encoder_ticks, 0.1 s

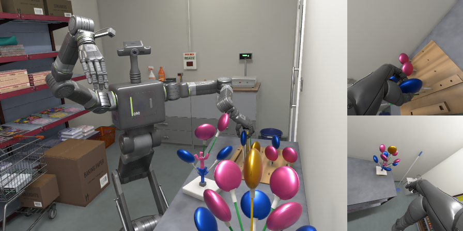R joints 126 41 -75 62 -98 102 -159, 518 -322 1409, -1 0 -100, 100 0 -1, 96, tips 15 -12 123, 21 106 124, 4 106 125, -13 107 122, -28 104 102. L joints 97 73 -105 115 52 -98 82, 397 452 1004, -26 21 -94, -69 -72 3, 28, tips 15 -24 126, 21 -68 125, 5 -67 124, -10 -40 66, -22 -39 60. Torso joints 350. Base. Camera 1467 -534 1547, -85 44 -28, 47 88 -6
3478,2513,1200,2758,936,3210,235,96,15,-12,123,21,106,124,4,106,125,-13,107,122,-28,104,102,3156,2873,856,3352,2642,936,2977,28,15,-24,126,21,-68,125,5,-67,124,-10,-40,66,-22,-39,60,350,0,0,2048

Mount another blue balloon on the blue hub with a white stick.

3478,2512,1200,2757,936,3210,235,96,15,-12,123,21,106,124,4,106,125,-13,107,122,-28,104,102,3142,2859,846,3342,2632,933,2983,13,16,-40,123,21,-60,124,5,-62,122,-10,-40,65,-21,-39,59,350,0,0,2048
